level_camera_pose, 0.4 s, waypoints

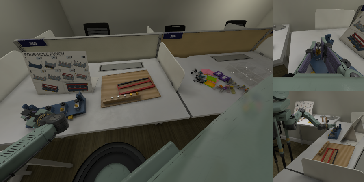R -594 455 233, -95 18 26, 25 -7 97, 13. Base. Head -32 48. Camera 543, 0 74 67, 100 0 0
R352614308405518526525493597013 B500500500 E500500

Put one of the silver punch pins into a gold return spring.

R352615308405518526525493597000
